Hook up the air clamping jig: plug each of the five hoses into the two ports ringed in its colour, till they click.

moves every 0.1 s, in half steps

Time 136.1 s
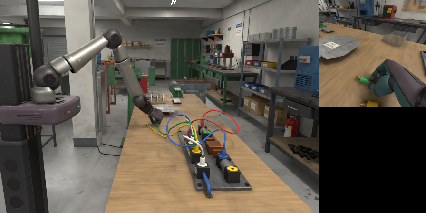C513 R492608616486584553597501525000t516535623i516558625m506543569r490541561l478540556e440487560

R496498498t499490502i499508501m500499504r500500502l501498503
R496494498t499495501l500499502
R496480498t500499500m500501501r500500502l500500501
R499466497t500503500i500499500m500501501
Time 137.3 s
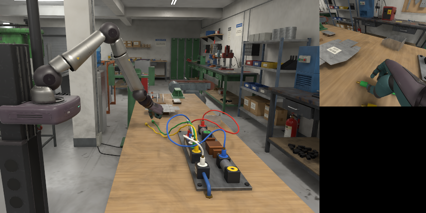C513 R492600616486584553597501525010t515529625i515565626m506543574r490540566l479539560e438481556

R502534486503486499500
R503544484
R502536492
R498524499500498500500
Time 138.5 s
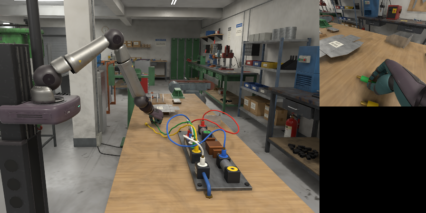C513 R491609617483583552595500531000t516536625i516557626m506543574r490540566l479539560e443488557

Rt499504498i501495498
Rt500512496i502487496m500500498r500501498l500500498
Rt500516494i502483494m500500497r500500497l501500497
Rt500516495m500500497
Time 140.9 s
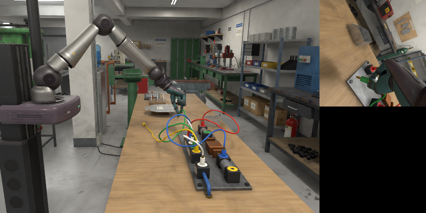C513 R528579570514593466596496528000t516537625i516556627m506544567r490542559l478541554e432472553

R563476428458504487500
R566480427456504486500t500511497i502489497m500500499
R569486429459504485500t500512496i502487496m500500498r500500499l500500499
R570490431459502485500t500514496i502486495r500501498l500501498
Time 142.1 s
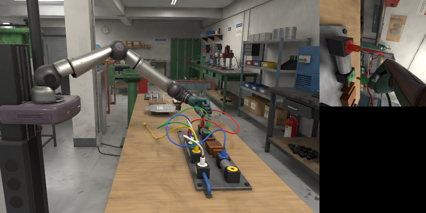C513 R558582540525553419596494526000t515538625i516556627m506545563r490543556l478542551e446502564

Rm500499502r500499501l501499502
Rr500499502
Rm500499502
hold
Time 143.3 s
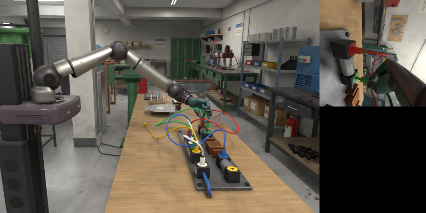C513 R558584541524558422596495526000t516537625i516556627m506544566r490542558l478541553e447502562

R497512496503496499500e506506496
R495514496501492498500
R493516497500488500500
R491520496500486500500i501489497m500500501r500500501l500500501
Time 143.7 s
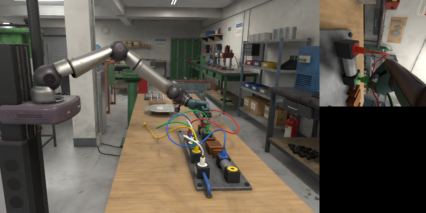C513 R558586541527558423595494530000t514537625i516556627m506544566r490542558l478541553e447502563

R489522495500484500500t502511497i502488496
R487524494502484501500t502512497i502486496m500501499r500500499l501500500
R489522495502484501500t502514496i502486496m500501498l500501498
R488528492501486503500t503516495i503485495m500500497r500501498
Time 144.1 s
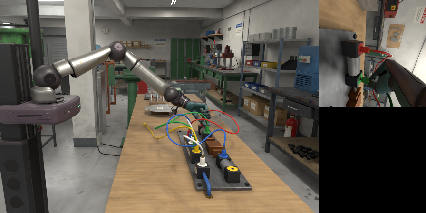C513 R557588541535558426592494539000t513537625i516555626m506545566r490542558l479541553e445502566

R488532492499486502500t503516494i503484494m500500498r500501498
R487536490500486504500t503516495m500500498
R487538490500488504500
R486532487502492505500l500500499
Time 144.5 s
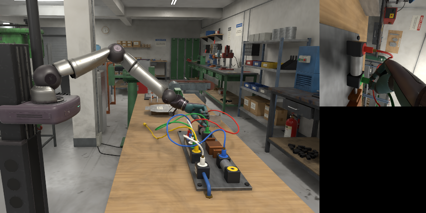C513 R557590541542557429588493547000t512538625i516555626m506545563r490543557l478542551e443505571

hold
R488532488502498505500
hold
hold
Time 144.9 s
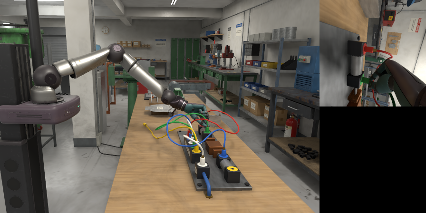C513 R557590541544557430587492549000t512538625i516555626m507545563r490543556l478542551e442505571

hold
R494514495
R498498499
R498494499t504509497i502490497m500500502r500499502l501500501
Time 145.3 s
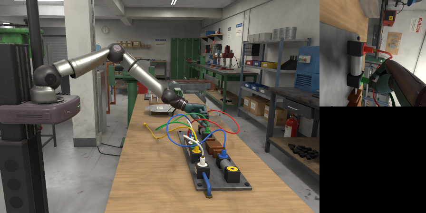C513 R557590541543558430587493548000t513538625i516555626m507545563r490543556l478542551e442504571

R496492500t503498499i500503499m500499507r500497504l501498505
R486488511t502491499i498514500m500499507r500498508l500499506
R481476526t501490499i499512498m500500506l501498507
R487448536508500506500i499510499m500500502
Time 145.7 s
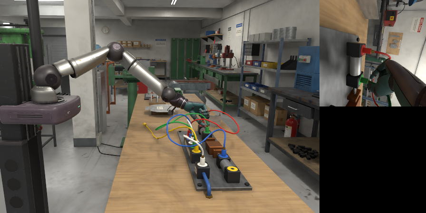C513 R555588543542558430587495548008t515531624i515564626m507544570r490540563l478540557e440502572

R497420539517502510500i500503500m500500502r500500502
R501400536530502516500t500499500m500500502r500500502l500500501
R490400540537502520500t500502500i500497500m500500503
R465418550540502523500t500506499i500496499r499500500
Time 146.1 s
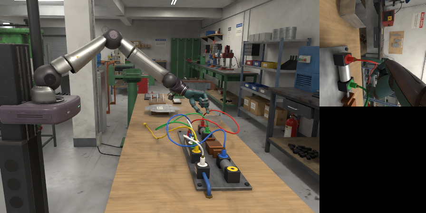C513 R555576550537569438588495547014t515527624i515567626m507544572r490540566l479539559e440485557

R437444563540500523500t500501500i500499500
R416474571540500523500t500503499i500496499r500500499
R407492571541502522500t500506498i501492498m500500497r500500497l500500498
R405506565543504522500t500498500i500501500m499500500r500500501l501500500
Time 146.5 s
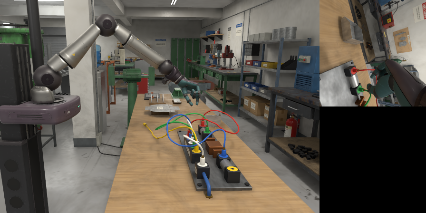C513 R542567564524588459589496545005t515532623i516561624m507544573r490540565l479539559e436472544

R405516561543504522500t500501500i500499500r500500501
R405524557543502522500t500504499i500496499m500500499r500500499l500500499
R404532554543502522500t501509498i501491497m500500497r500500497l500500497
R404538552543502522500t500496501i499504501m500500501r500500501l500500501
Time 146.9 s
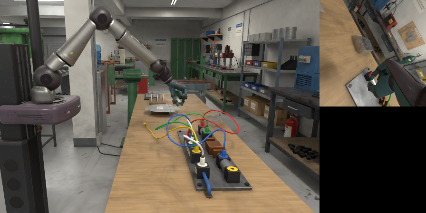C513 R524571575511598483591497542000t516536622i516557623m506544572r490540564l479539558e432466537

R405542550543504522500r500500502l500500502
R404544548543504521500
R405546546543504521500
R405548546542504520500
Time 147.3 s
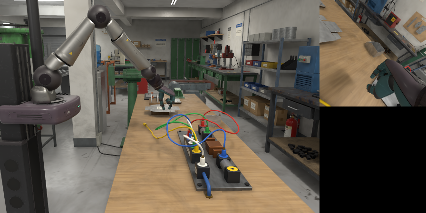C513 R507579586498600509592498539009t515529624i515564625m506544574r490540566l478539560e433465532

R407548547542504520500
R406548548542504518500
R406550548544504519500e536534480
R411556544542504518500e546546487
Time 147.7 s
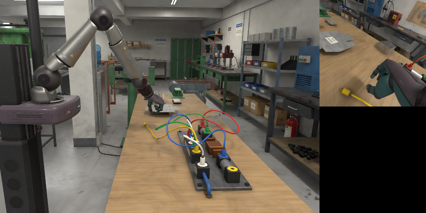C513 R490588595487593535593499537010t515529624i515564625m506544574r490540566l478539560e437469528

R423564536537502515500e553558492
R449562523526502510500e551558500
R475556510e539550505
R490534502505500503500e524532505
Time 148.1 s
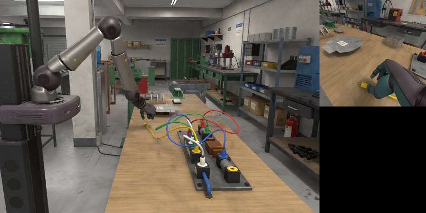C513 R480598601481584551594500535010t515529624i515564625m506544574r490540566l478539560e445478528

R496516498
hold
hold
hold
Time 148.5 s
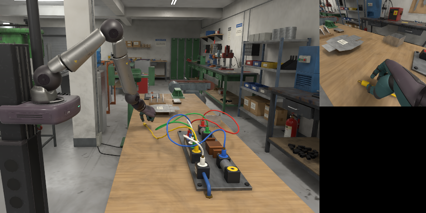C513 R479601601481584551594500535010t515529624i515564625m506544574r490540566l478539560e447480528

R498520499
R497538496
R497546496
R499534497498500499500t500504500i501496500
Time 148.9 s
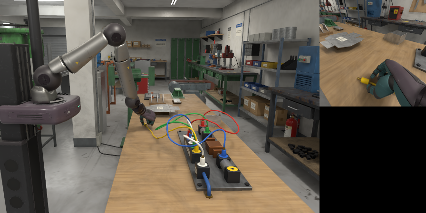C513 R479607601481584551594500535010t515529624i515564625m506544574r490540566l478539560e449484530

R499520497
Ri500496500
R498502499t500503500i500496500
Rt499503500i500496500
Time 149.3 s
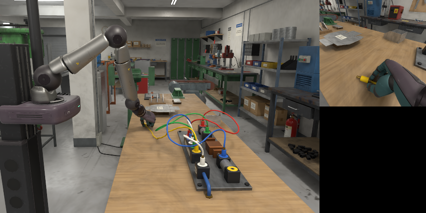C513 R479609601481584551594500535003t516533624i516558625m506544574r490540566l478539560e450486531

R498500499t499503500i500495500
Rt499504500i500495500
Rt499504500i501495500
Rt499502499i500497499
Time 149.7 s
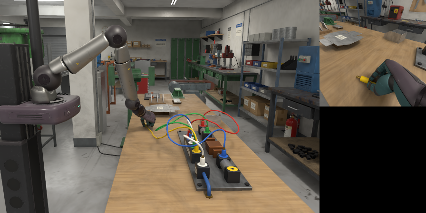C513 R480609601481584551594500535000t516535625i516555626m506544574r490540566l478539560e450486531

Rt500508498i502491497m500500498r500500499l501500499
Rt500513496i502487495m500500497r500500497l501500497
R496498498t500514496i502486495m500500497
R496482498500498500500m500500497r500500497l501500497
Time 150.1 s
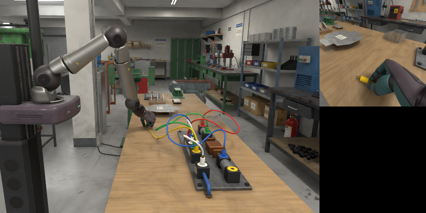C513 R479609601481584550594500535000t516536624i516554626m506544571r490540563l479539557e450486531

R496462494498496499500m500500497r500500497l501500498
R489444466493488497500t500509497i502490497m500500497l501500498
R479440432486478493500t499507498i501493498m500500497r500500497l500500498
R468448399483472490500m500500497r500501498l500501498
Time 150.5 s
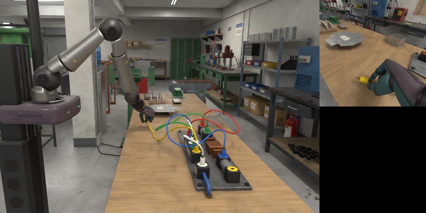C513 R477600594479587544590500544000t516535625i516554626m506544567r490540560l479539554e446479524

R464462381481468489500t500509498i502491497
R462470374480468486500t500510497i502490496m500501498r500501499l500501499e456470373
R462474374480468486500t500512497i502489496m500501498r500501498l500501499e450480368
R466476380481470484500t500513496i501487495m500501498l500501498e443482382
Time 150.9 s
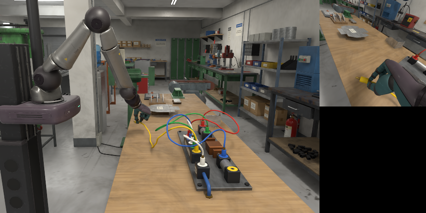C513 R471594571480594529580499560000t516536625i517554626m506545565r490541558l479541553e438472503

R471480384483472485500i502486495m500500498e441472428
R474482386485472486500t501513496r499501499
R472484381485472486500t500511497i502488496r499501499
R476484373484472483500t500513496i502487495
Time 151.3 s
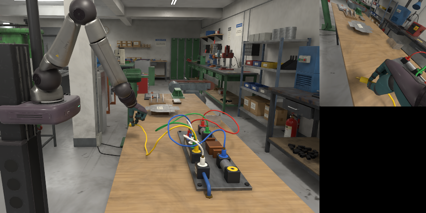C513 R467591549485598516569498573000t516536625i516554626m506545563r490542557l478541551e427465493

R481482367484474482500i502486495r500501499
R486482365484474482500e448472489
R491484365484476482500e454480480
R495486365485478480500e459488474
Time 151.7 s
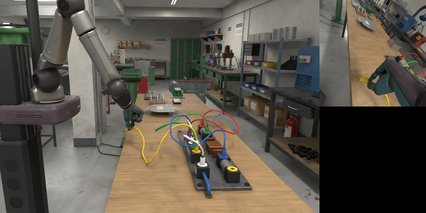C513 R466588525496600505556498583000t515536625i516554626m506545563r490543556l478541551e417460491

R497486366485480480500e465492472
R499486367488482479500t500510497i502489497e466496468
R499486367488484479500t500507498i501492498m500500501r500500501e469500468
R500488365488486479500m500500502r500499502l500500501e471506464
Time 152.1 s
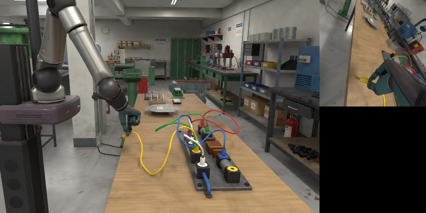C513 R467586501509600498547497588000t515535625i516554626m506545564r490543557l478541551e411459486

R500488365488486479500t500508498m500499503l500499502e472508460
R500488365491490478500i501492498r500499502
R500486365491492478500
R503486367491494478500
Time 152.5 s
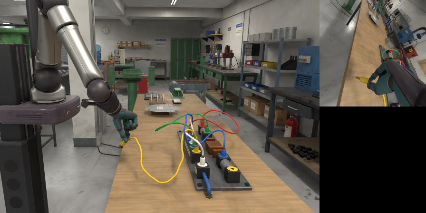C513 R468584476523597493541497591000t515535625i516554626m506544566r490541559l478540553e406461478

R513484369489494477500e480522453
R529482374489498477500e486528451
R544478379491500476500
R563474390491502476500
